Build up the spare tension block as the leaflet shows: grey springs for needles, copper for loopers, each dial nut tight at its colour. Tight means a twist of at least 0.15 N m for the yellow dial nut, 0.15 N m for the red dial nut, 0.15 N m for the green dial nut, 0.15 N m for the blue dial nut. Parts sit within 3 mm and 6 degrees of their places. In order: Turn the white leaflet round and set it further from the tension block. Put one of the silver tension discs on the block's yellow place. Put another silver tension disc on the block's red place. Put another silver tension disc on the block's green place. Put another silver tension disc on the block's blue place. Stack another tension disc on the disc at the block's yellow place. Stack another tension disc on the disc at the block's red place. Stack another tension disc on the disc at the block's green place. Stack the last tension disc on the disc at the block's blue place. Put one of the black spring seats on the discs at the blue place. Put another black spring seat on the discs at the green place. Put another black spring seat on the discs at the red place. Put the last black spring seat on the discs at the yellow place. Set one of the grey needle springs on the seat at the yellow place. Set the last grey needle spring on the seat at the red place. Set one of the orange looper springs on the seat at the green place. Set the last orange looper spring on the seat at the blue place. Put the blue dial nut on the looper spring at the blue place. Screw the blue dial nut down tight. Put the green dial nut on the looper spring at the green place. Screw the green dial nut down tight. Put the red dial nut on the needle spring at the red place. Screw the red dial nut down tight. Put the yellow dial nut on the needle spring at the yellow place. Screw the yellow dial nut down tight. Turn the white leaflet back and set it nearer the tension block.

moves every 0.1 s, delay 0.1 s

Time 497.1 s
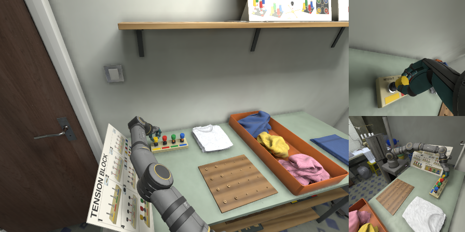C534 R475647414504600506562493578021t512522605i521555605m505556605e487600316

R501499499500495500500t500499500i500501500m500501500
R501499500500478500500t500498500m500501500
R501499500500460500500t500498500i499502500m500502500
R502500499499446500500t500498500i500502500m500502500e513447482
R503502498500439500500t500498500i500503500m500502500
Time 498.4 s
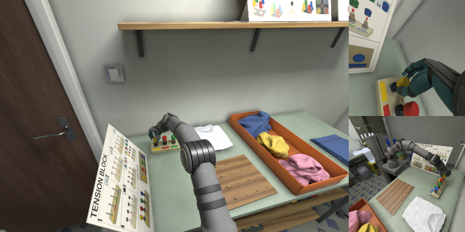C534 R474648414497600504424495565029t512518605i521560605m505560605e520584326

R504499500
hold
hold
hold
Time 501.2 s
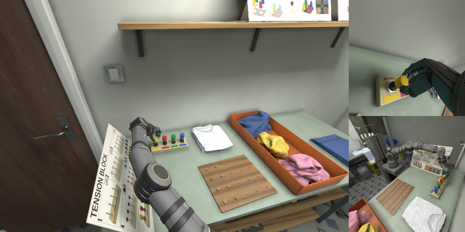C534 R475647414504600506556493583019t507524604i520556605m505554604e486597314

Rt513524491i498487496m500492497
R499499501t507513497i499493498m500496499
R499499501500499500500t499500500i500499500m501500500
R499499501500498500500t500499500i500501500m500501500
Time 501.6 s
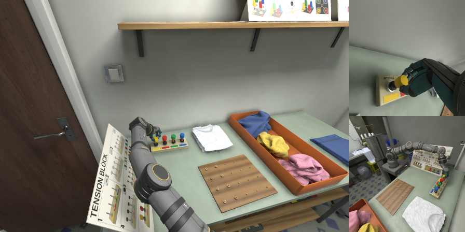C534 R475647414504600506557493582019t508524604i520556605m504554604e486598314

Rt501499500i500502500m500502500
R499492500500498500500t501499500i500502500m500502500
R500480500t501498500i500503500m500502500
R501466497t503490500i500508500m500509500
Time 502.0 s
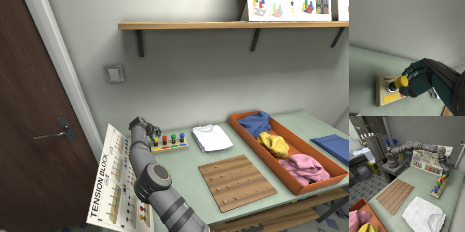C534 R474646414504600506555493583024t507521604i520559605m504558605e486597314

R503454491t504491500i500506500m501509500
R499450479t504494500m501506500
R490452464e489468465
R480457453e486471455
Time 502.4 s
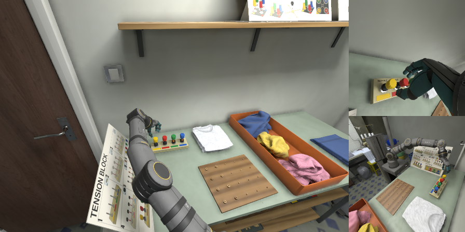C534 R474632410504600506555493583040t511513604i520565605m505566605e487591311

R473461446
R472466446499498500500
R473471450499496500500m500500501
R477477458498490499500
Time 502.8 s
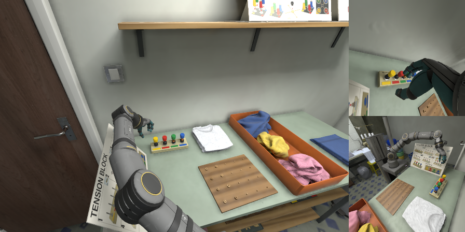C534 R466619394504600506554493584040t512513604i520565605m505566605e482581297

R483483469497484498500
R487487477496479497500
R490489482495476496500
R490490483495475497500
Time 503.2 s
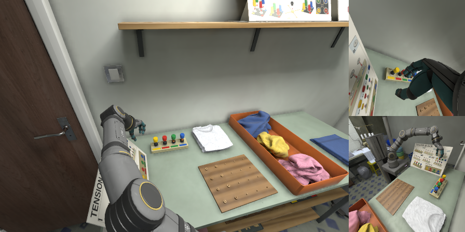C534 R459613383505600504538494592040t512513604i520565605m505566606e483574286

R490490483495475497500
R491490483496475497500
R491490483496475497500
R491490484496475497500
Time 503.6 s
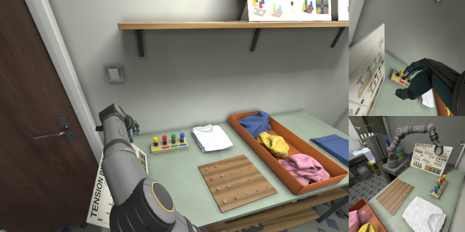C534 R456611378508600501513498599040t512513604i520565605m505566606e489568282

R491490484495476497500
R491490484495476497500
R490490484495475497500
R490490484495475497500
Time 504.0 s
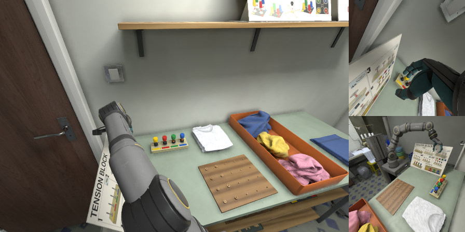C534 R453607373512599499485503599040t512513604i520565605m505566606e495563280

R490490484495475498500
R490490483496475498500
R491490483496475498500
R491490483496475497500
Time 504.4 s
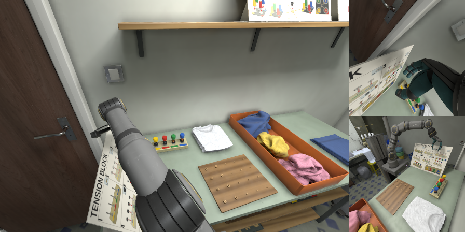C534 R449604366516599497455509589040t512513604i520565605m505566606e500559281

R491490484495475497500
R490490484495475497500
R490490483495476497500
R490490483496476497500
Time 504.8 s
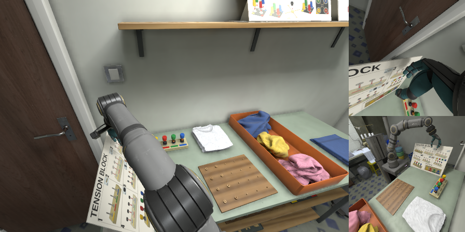C534 R446601361519598497435515574040t512513604i520565605m505566606e503558282

R491490483496475497500
R491490484495475497500
R491490483495475497500
R490490483495475497500
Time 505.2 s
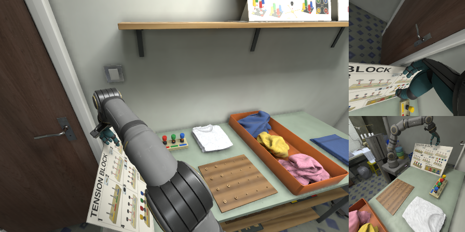C534 R442598355524597499416521549040t512513604i520565605m505566606e503558284

R490490483495475498500
R490490483495475498500
R491491483495475497500
R491491483496475497500
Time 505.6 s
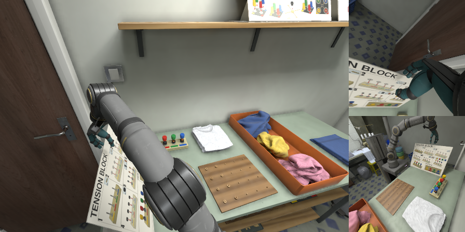C534 R439595350527596501407525526040t512513604i520565605m505566606e501560288

R491492482496475497500
R491496484496476497500
R493503486495477497500
R495507491496482498500
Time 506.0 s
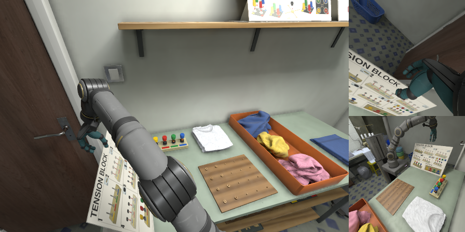C534 R436592344529596505404529498040t512513604i520565605m505566606e498563291

R498506495497489499500
hold
hold
hold
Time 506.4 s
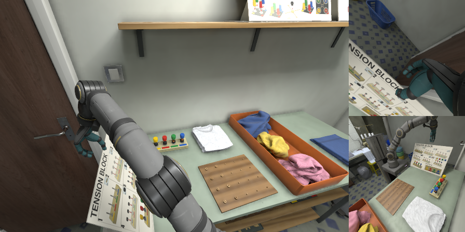C534 R434594342530595506407531481040t512513604i520565605m505566606e496566294

hold
R501499501
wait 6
R502510502500499500500t501505501i499495500m500494500e499498494
R503520503
R505528503500498500500i500495500m500494499
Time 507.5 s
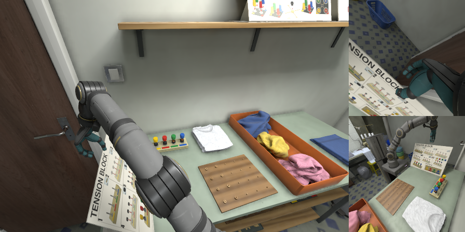C534 R434596342530595506407531481035t512515605i520562605m505563606e496566294

R508529503t500505500i500496500m500496500
R509525503t500506499m500496499
R508520502500499500500t500502500m500499500
R505512501t500501500
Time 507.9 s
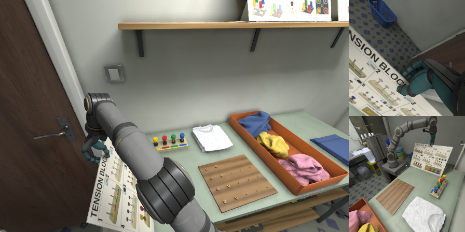C534 R436604343530595506407531480025t513520605i520558605m505558605e497564291

hold
hold
hold
R501500501
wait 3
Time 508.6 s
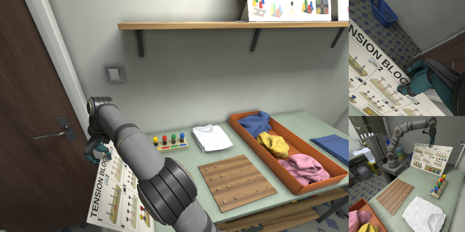C534 R437607343530595507407531479024t513521605i520557605m505558605e498563290

hold
R501499502
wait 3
R501500500
hold
Rt500506500i500495500m500495500
hold
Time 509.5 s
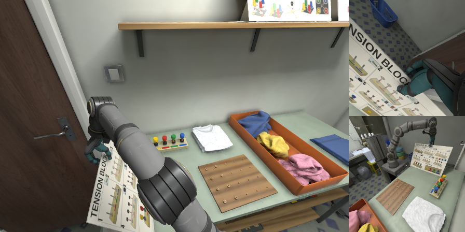C534 R437607343530595507407531479024t513521605i520557605m505558605e498563290

Rt500505500i500495500m500495500
Rt500505500i500495500m500495500
Rt500505500i500495500m500495500
Rt500505500i500494500m500495500
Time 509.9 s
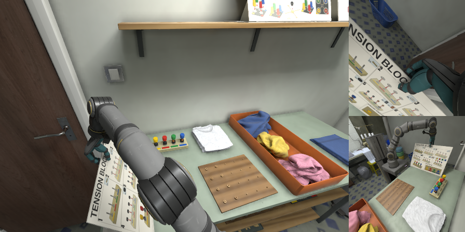C534 R437607343530595507407531479012t513527605i520551606m505552605e498563290

Rt500505500i500494500m500495500
Rt500500499i500494500m500495500
Rt500502499
Rt500508497i499497498m500498498
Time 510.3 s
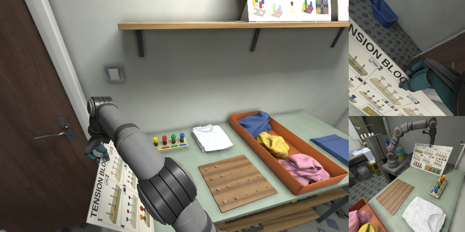C534 R437607343530595507407531479003t513530605i520545606m505546605e498563290

R502499501t501517494i498494496m500496496
R505497502500500502500t503524490i498491495m499492495
R510494503499500504500i497490495
R515491504499500506500t502520491m499491495
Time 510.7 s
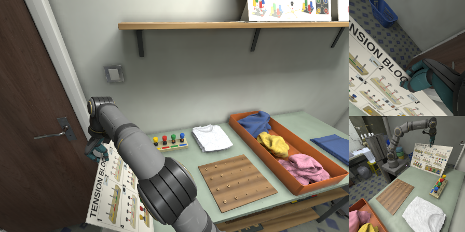C534 R438607343530595507407531479000t513534604i520544605m505545604e498563290

R521489505498500507500i497489495
R525488506498500509500
R529486507497500510500m499490495
R532486508497500511500
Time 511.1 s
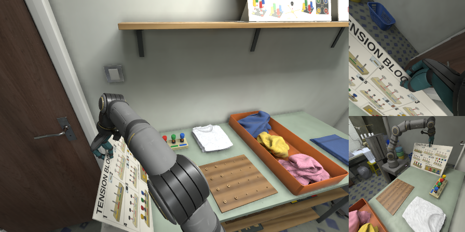C534 R443605345522597505405523478000t513534604i520544605m506545604e504559289

R532485508497500511500
R529485508497500510500
R523483506498500508500
R516481504
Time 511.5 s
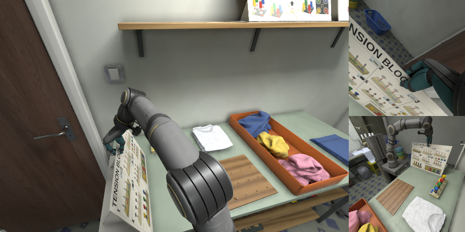C534 R452600347510599502403510478000t513534604i521544605m505544605e512556287

R510480503499500503500
R505480501
R503484501
R502489500
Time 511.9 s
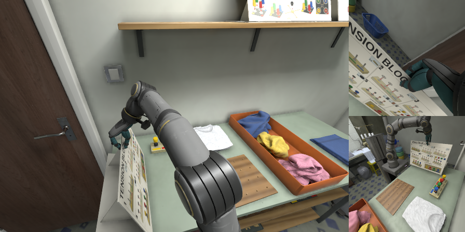C534 R456594348505600501403505478000t513534604i521544605m505544605e514555287

hold
hold
hold
hold
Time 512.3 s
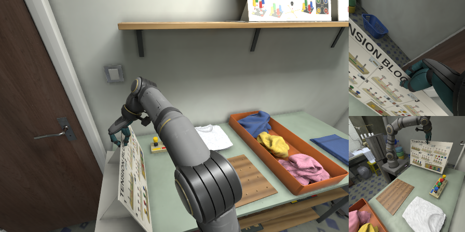C534 R456592348505600501403505478000t513534604i521544605m505544605e514555288

R501496499500501500500
R501493498500502500500
R502492496500505500500
R502492494500507501500
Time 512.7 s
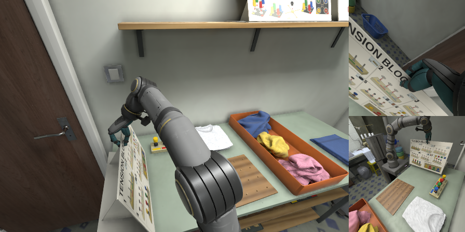C534 R456591347505600501402505479000t513534604i521544605m505544605e515555287

R503494493500511501500
R503495493500515500500
R502497494500519500500
R502498495500523500500
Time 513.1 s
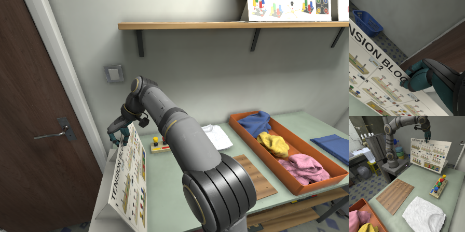C534 R457589345505600500401505489000t513534604i521544605m505544605e518553284

R502498497500525500500
R502498498500525500500
R501498500500525500500
R501499500500525500500t503520491m499490494
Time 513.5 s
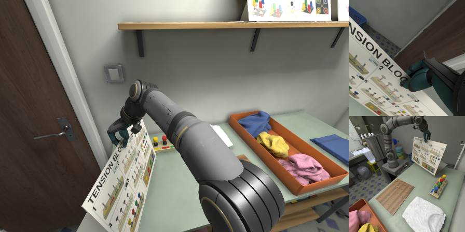C534 R457589344505600499401505516000t513534604i521544605m505544605e524551279

R502498501500526500500
R504498501500526500500
R506498502500526500500
R510498503501526501500
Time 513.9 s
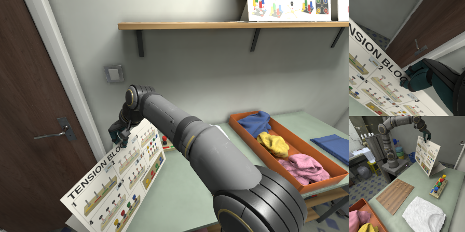C534 R458589344505600497410506544000t513534604i521544605m506544604e529551276

R514499504501526501500
R518499506500526500500
R521499507500525500500
R523499509500525500500
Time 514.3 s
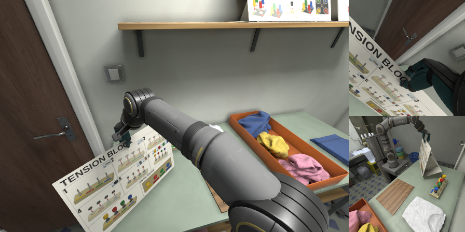C534 R461589345504600497427505568000t513534604i521544605m506544604e533550273

R525499510500526500500
R525499511500525500500
R524500512500524500500
R522500512500521500500
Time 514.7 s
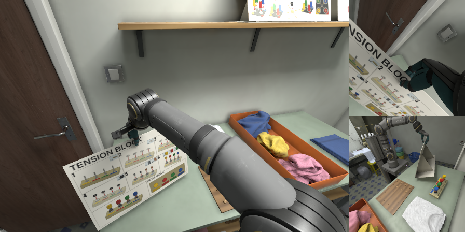C534 R468589347503600496446505584000t513534604i521544605m506544604e536551271

R519502511500518500500
R516503510500515500500
R512509508500512500500
R508514506500509500500
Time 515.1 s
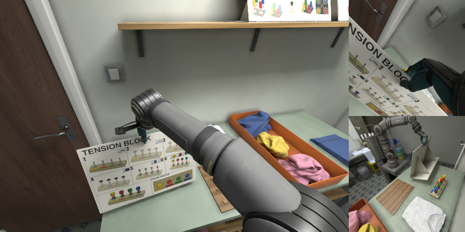C534 R475590351501600495469505595000t513534604i521544605m506544604e536551270

R505518504
R502519503500503499500
R501518504
R499515506499501499500
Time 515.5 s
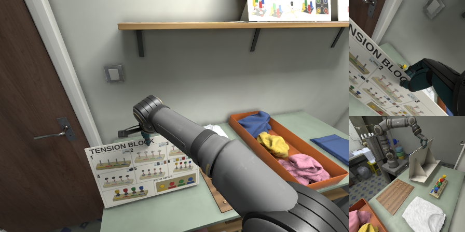C534 R477595352501600495477505597000t513534604i521544605m506544604e536551270

R498512512496500499500
R497510518494500499500
R495509525491500499500t504521490
R494510529490500498500
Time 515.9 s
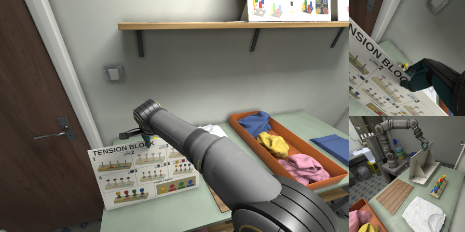C534 R477600355502600492478509597000t513534604i521544605m506544604e532550273

R493512531489500497500
R493513531489500497500
R494512528490500498500e466513530
R495511523492500498500
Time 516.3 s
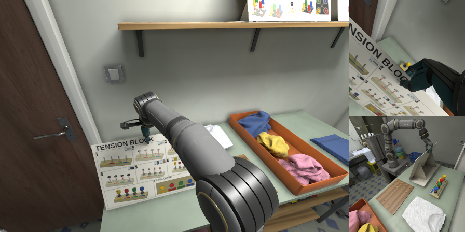C534 R475603365505598480479521595000t514534604i521544605m506544604e521552282

R497510518494500499500
R498508513495500499500
R499505508
hold
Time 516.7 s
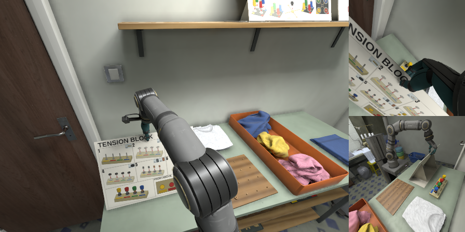C534 R473606371507596471479529593000t514534604i521544605m506544604e513556290

hold
hold
R501501500t502515494i497492497m498492496
Rt501505498i499497499m499497499
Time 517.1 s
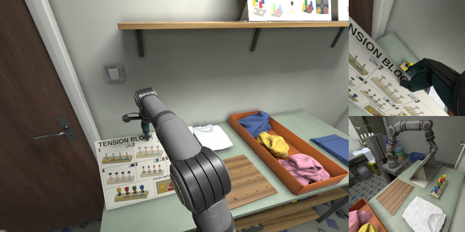C534 R473607372507595470479531593000t514534604i521544605m506544604e512557292

Rt500499500i500501500m501500500
Rt500499500m501501500
Rt500499500i500502500m501502500
Rt500498500i500502500m500502500
Rt500494500i501507500m500506499
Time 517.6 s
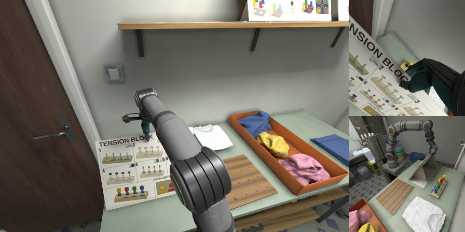C534 R473607372507595470479531593001t513532604i521546606m506546605e512557292

Rt500488500i500512499m500511499
Rt500484500i500515499m499515500
Rt500482500i499517500m499517501
Ri499513501m499513501
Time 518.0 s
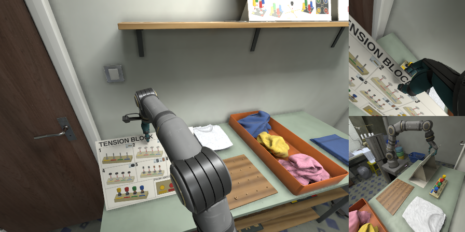C534 R473607372507595470479531593023t513521604i521558605m506557604e512557292

hold
hold
Rt500498500
hold
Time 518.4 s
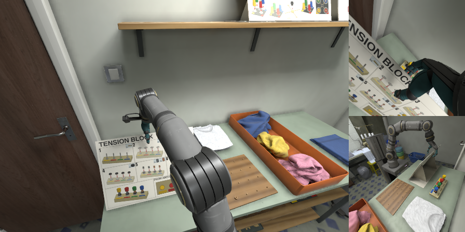C534 R473607372507595470479531593049t513508604i520570606m505570605e512557292

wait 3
R500498501
R500490503
R500481506
R501469509501500500500
R505462509504500501500
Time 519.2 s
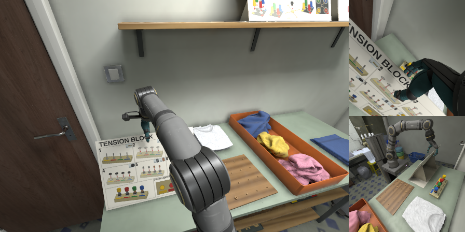C534 R473605373507595470479531593050t513508604i520570606m505570605e512557292

R516460505509500502500
R527463499513500503500
R532469494514500504500
R531476493513500503500
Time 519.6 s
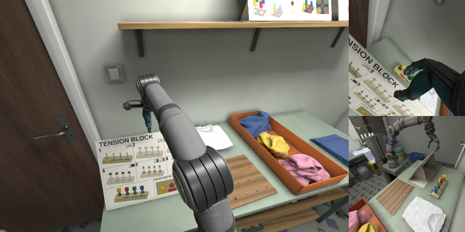C534 R477593375505597478479523595050t513508604i520570606m505570605e515556291

R521486495509500502500
R511493498
hold
hold
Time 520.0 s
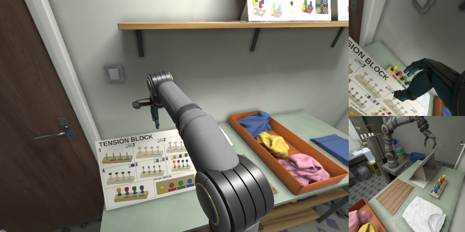C534 R484587373502599490478510597050t513508604i520570606m505570605e522552283

hold
hold
hold
hold
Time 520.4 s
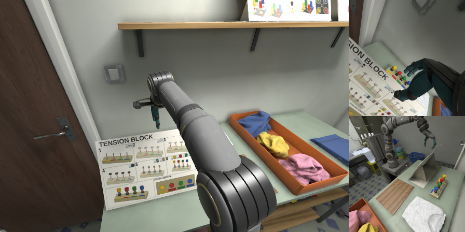C534 R484586373502599490478510597050t513508604i520570606m505570605e523552283

hold
hold
hold
hold
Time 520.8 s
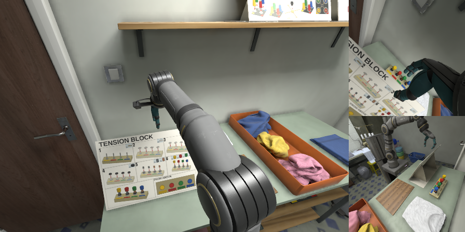C534 R484586373502599490478510597050t513508604i520570606m505570605e523552283

done
